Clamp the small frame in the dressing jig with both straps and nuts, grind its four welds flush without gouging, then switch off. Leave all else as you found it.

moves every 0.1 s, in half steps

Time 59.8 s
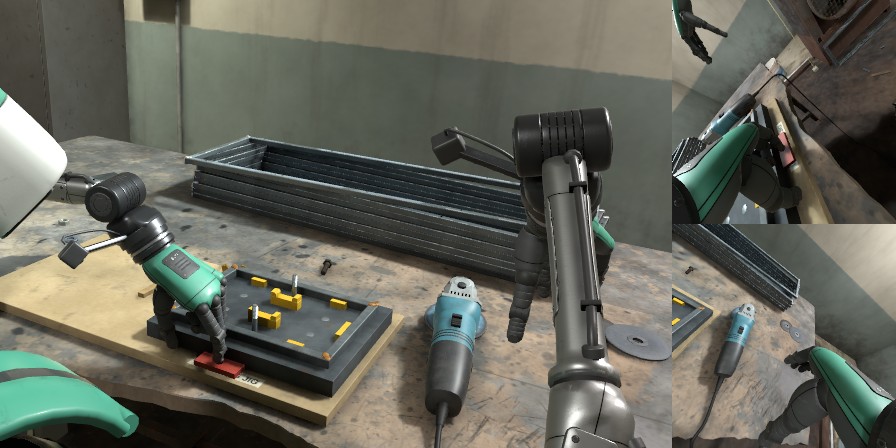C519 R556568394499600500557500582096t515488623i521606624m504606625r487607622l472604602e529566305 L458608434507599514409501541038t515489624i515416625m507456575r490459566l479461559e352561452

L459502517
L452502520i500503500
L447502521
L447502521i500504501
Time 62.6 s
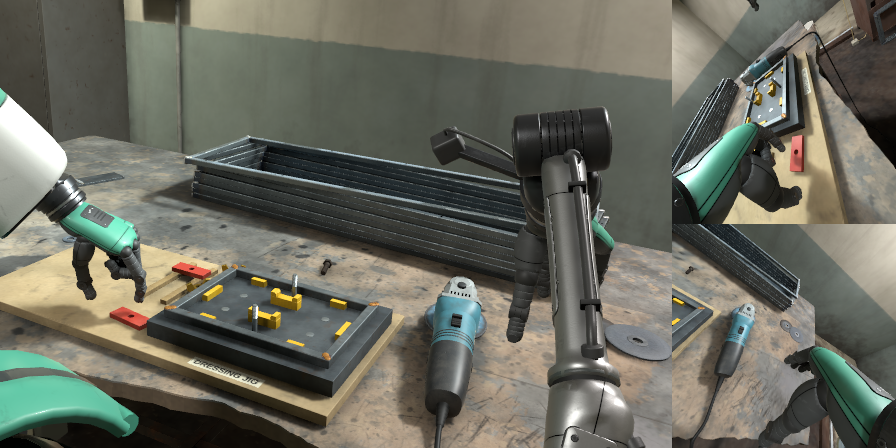C519 R556568394499600500557500582096t515488623i521606624m504606625r487607622l472604602e529566305 L424604460503599511400503500037t515488624i515417626m507456575r490459566l479461559e319566436

L509494495496448498500
L509496495496446498500e502490506
L510496494493446498500
L510494494493448498500
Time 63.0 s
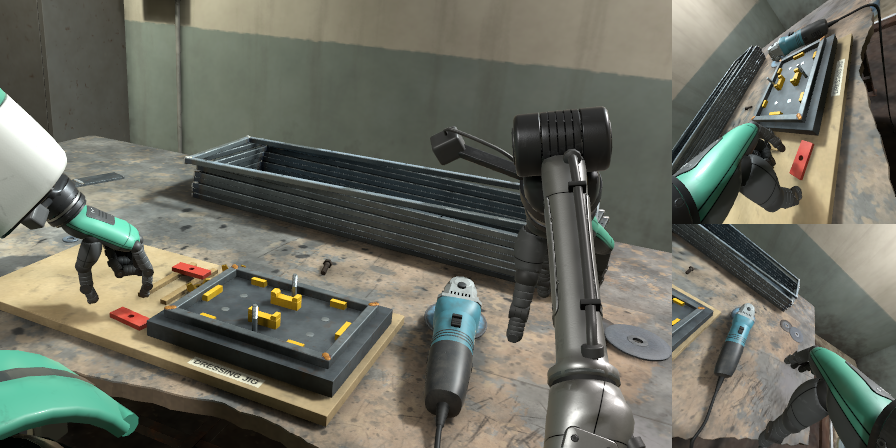C519 R556568394500600500557500582096t515488623i521606624m504606625r487607622l472604602e529566305 L426603459501600508407504463037t515488624i515417626m507456575r490459566l479461559e319565436

L509496495494448500500
L510496497496446498500
L509496495495446497500
L509496495493448498500
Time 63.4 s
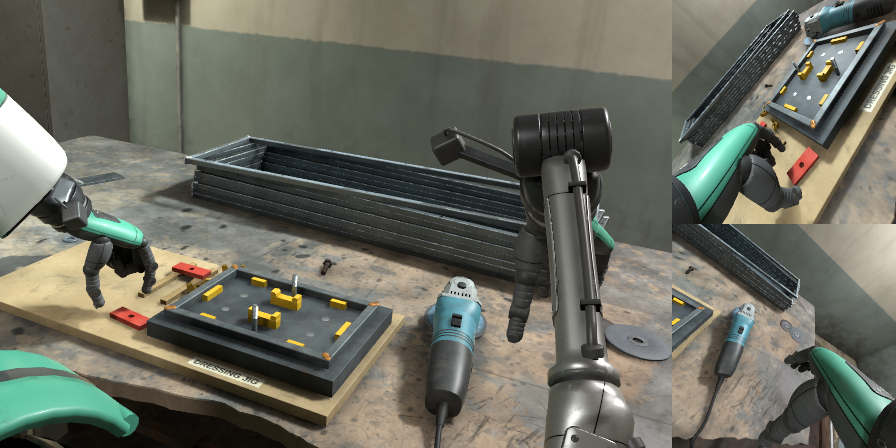C519 R556568394500600500557500582096t515488623i521606624m504606625r487607622l472604602e529566305 L428602458500600504428503431037t515488624i515417626m507456575r490459566l479461559e324564440

L509496495494448500500
L510496497494450500500e546482526
L507496496494458500500
L506496498497468500500
